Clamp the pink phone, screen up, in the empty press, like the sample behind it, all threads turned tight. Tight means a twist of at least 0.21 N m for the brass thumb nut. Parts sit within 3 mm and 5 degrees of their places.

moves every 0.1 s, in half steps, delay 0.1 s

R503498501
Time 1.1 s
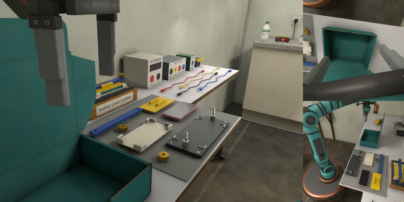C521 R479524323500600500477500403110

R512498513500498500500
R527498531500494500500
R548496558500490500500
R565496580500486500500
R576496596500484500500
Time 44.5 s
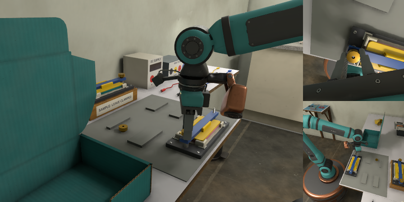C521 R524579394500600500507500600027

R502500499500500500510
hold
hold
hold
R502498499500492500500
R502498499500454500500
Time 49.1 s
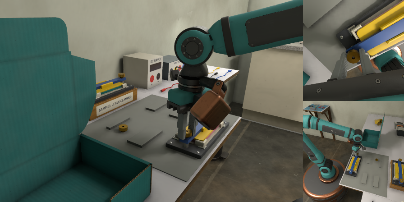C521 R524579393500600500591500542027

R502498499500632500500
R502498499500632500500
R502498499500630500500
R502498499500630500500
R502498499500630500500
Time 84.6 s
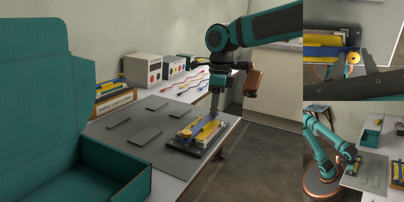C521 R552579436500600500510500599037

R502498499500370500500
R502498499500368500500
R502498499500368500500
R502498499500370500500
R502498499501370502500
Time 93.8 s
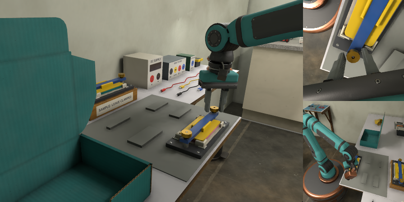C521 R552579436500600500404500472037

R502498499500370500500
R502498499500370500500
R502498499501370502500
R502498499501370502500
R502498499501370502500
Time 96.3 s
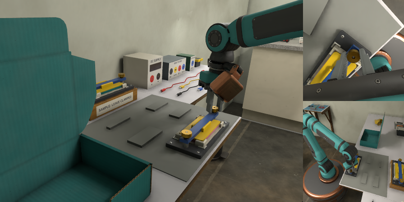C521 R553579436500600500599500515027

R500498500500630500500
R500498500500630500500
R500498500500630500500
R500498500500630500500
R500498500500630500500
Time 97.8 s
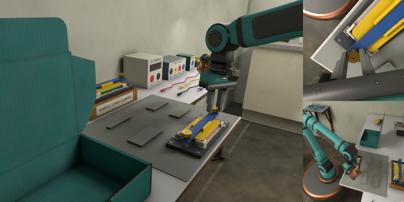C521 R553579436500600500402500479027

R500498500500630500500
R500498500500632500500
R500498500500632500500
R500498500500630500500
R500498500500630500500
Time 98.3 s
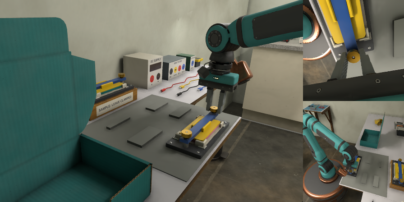C521 R552579436500600500432500573027

R500498500500630500500
R500496500500630500500
R502496499500630500500
R502496499500630500500
R502496499500606500500
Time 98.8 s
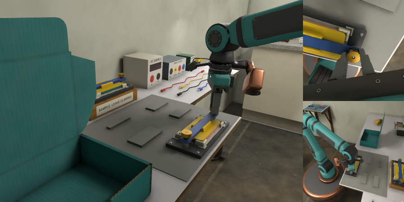C521 R552579436500600500527500596027

R502496499500564500500
hold
hold
hold
R500496500500500500510
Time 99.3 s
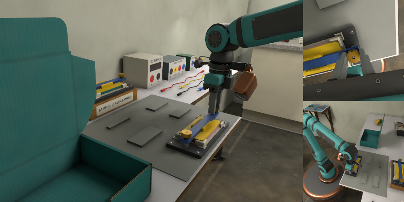C521 R553579436500600500561500579027

hold
R502498499
hold
R502498499500492500500
R502498499500454500500
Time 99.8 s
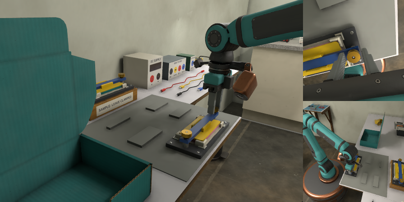C521 R552579436500600500560500580037

R502498499500410500500
R502498499500380500500
R502498499500370500500
R502498499500370500500
R502498499500370500500
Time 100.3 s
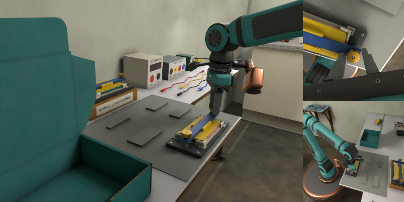C521 R552579436500600500479500598037

R502498499500370500500
R502498499500370500500
R502498499500370500500
R502498499501370502500
R502498499501368502500
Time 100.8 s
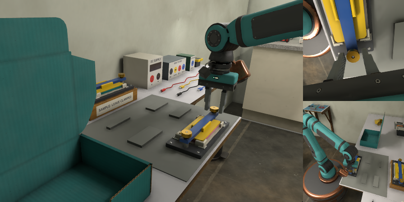C521 R552579436500600500406500533037

R502498499501368502500
R502498499500370500500
R502498499500370500500
R502498499501370502500
R502498499501370502500
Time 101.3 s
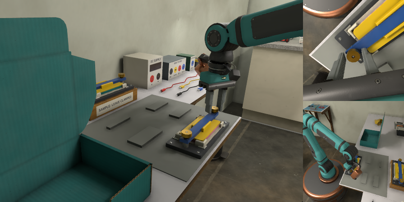C521 R552579436500600500423500436037

R502498499501370502500
R502498499500370500500
R502498499500370500500
R502498499500370500500
R502500499500368500500
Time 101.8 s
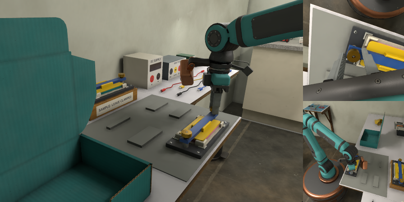C521 R552579436500600500515500401037

R502500499500368500500
R502498499498370501500
R502498499498370501500
R502498499498370501500
R502498499500370500500
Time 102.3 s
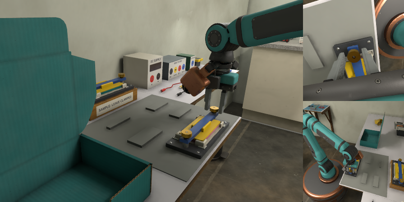C521 R552579436500600500592500462037

R502498499500370500500
R502498499500376500500
R502498499500414500500
hold
R502498499500490500500
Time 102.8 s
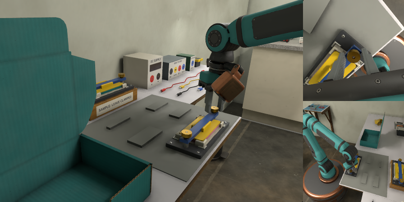C521 R552579436500600500592500538037

R502498499500500500478
hold
hold
hold
R501498497500508500500
R501498497500546500500
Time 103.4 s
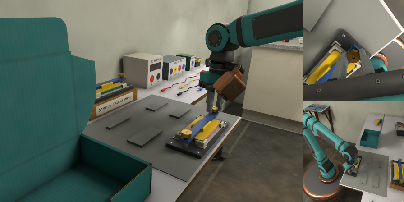C521 R552579436500600500593500538027

R501498497500588500500
R501498497500620500500
R501498497500630500500
R501498497500632500500
R499498498500632500500
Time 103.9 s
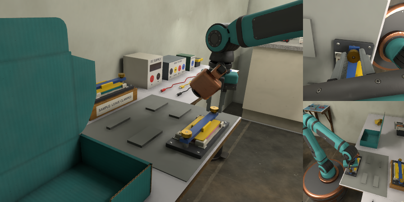C521 R553579436500600500590500456027

R499498498500632500500
R499498498500632500500
R499498498500632500500
R500498500500632500500
R500498500501632502500
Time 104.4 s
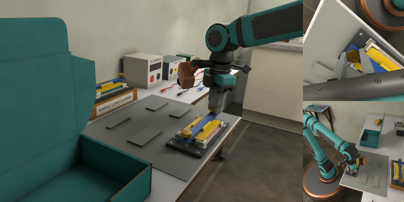C521 R553579436500600500509500400027

R500498500501632502500
R500498500501632502500
R500498500500632500500
R500498500500632500500
R500498500500632500500
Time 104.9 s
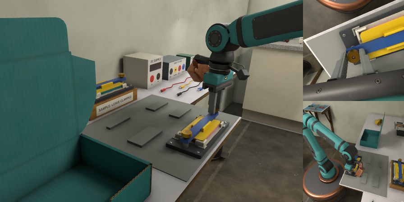C521 R553579436500600500419500441027

R500498500500632500500
R500498500500632500500
R501498502500632500500
R501498502500632500500
R501498502500632500500
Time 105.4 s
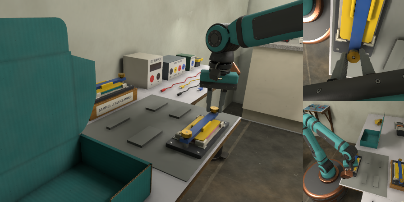C521 R552579436500600500408500539027

R501498502500632500500
R501496502500632500500
R503496501500632500500
R502496499500632500500
R502496499500632500500
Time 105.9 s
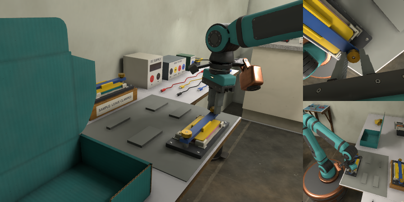C521 R552579436500600500486500599027

R502496499500632500500
R502496499500624500500
R502496499500584500500
R502496499500540500500
hold
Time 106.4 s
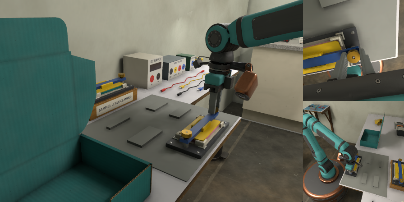C521 R552579436500600500560500580027

R502496499500502500500
hold
hold
R502496499500500500510
hold
hold
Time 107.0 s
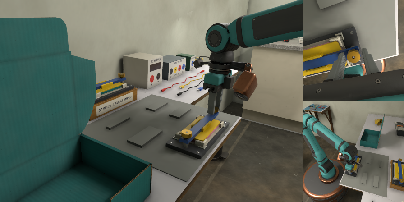C521 R552579436500600500561500580037

hold
R502500499500492500500
R502498499500454500500
R502498499500412500500
R502498499500382500500
R502498499500374500500
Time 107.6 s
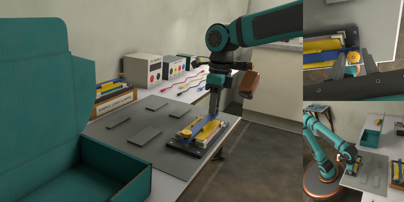C521 R552579436500600500530500595037

R502498499500372500500
R502498499500370500500
R502498499500370500500
R502498499500370500500
R502498499501370502500
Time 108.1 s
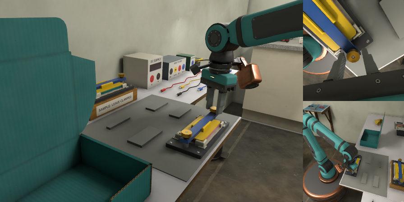C521 R552579436500600499435500576037

R502498499501370502500
R502498499503372501500
R502498499502372499500
R501498497500372500500
R501498497500370500500
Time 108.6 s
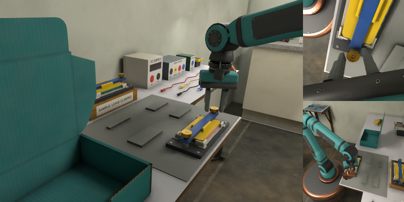C521 R552579436500600500401500485037

R502498499501370502500
R502498499501370502500
R502498499501372502500
R502498499500378500500
R502498499500416500500
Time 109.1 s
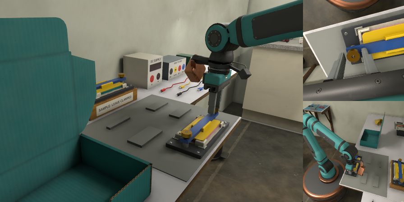C521 R552579436500600500461500408037

hold
hold
R502498499500500500478
hold
hold
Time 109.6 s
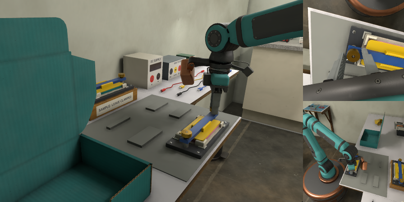C521 R552579436500600500487500401027

hold
R502498499500508500500
R502498499500544500500
R502498499500584500500
R502498499500612500500
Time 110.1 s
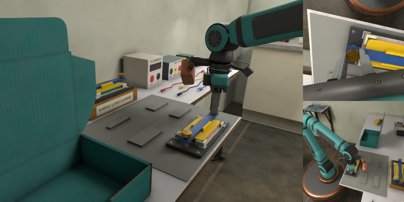C521 R552579436500600500472500404027

R502498499500622500500
R502498499501624502500
R502498499501624502500
R502498499500624500500
R501498497500624500500
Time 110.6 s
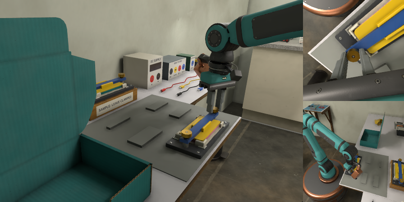C521 R552579436500600500406500467027

R501498497500624500500
R501498497500624500500
R499498498500624500500
R499498498500624500500
R499498498500624500500
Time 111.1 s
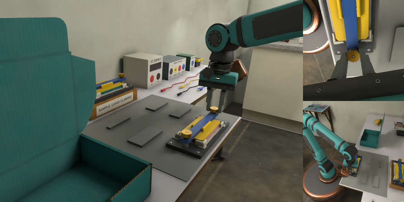C521 R553579436500600500420500560027

R499498498499624503500
R500498500499626503500
R502498499500618500500
R502498499500582500500
hold
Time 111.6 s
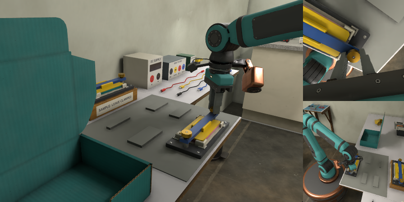C521 R552579436500600500501500600028

R502498499500512500500
hold
hold
R502498499500500500513
hold
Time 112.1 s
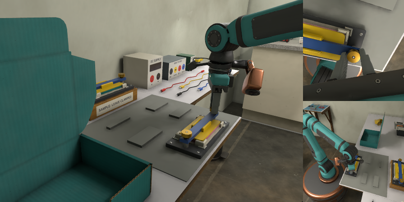C521 R552579436500600500511500599027

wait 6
R502500499
hold
hold
hold
R500476494500498500500
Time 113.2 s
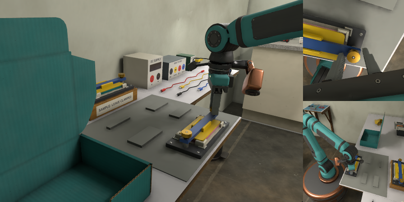C521 R552579436500600500511500599040

R493456485500490500500
R474458456501468502500
R454476426501446502500
R439494404500430500500
R434498397498424501500
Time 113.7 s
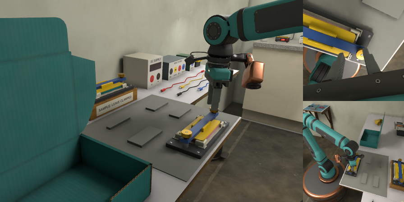C521 R547573427500600501489499599040

R434498395498422501500
R436498396498424501500
R436498396498424501500
R437500400498426501500
R446502414499436503500
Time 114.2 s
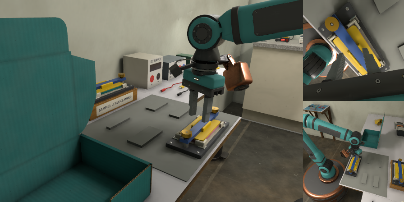C521 R531573404501600501435500576040

R458506433499452503500
R477506461498472501500
R491502484498488501500
R499500496
hold
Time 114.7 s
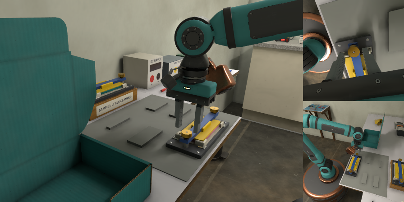C521 R524574393500600500416500555040

hold
R500510500
R500520500
R500528500
R502524499
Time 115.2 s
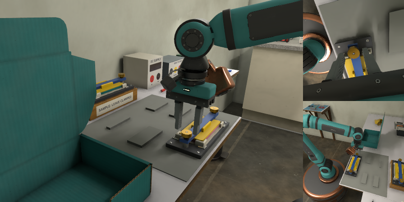C521 R524577393500600500416500555040

R502514499
hold
hold
R502498499500500500475
hold
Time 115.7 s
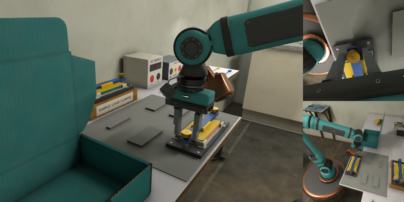C521 R524579393500600500416500555040

hold
hold
R503498501500508500500
R503498501500546500500
R503498501500592500500
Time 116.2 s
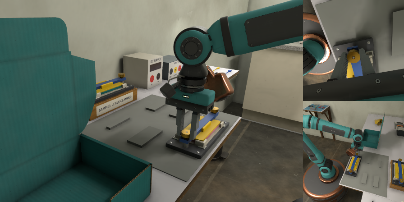C521 R524579393500600500418500557027

R502498499500624500500
R502498499500628500500
R502498499500602500500
R502498499500570500500
R502498499500536500500
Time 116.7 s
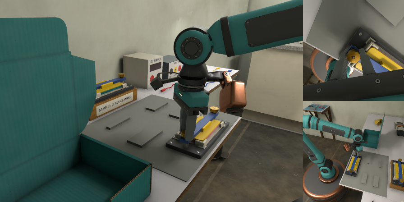C521 R524579393500600500487500599028

hold
hold
hold
R502498499500500500513
hold
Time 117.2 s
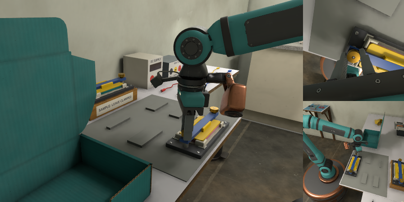C521 R524579394500600500498500600032

hold
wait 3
R502480499
R502458499
R502430499
R502412499500500500530
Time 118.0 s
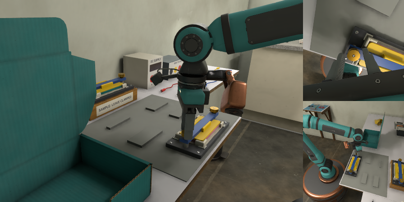C521 R524575393500600500498500600040

R502402499
R502402499
R502416499
R502436499
R502464499
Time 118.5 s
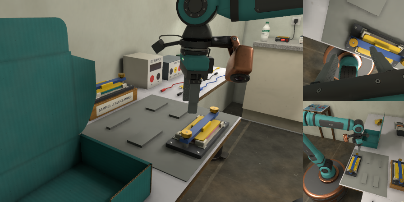C521 R524555393500600500498500600070

R502484499
hold
hold
hold
hold
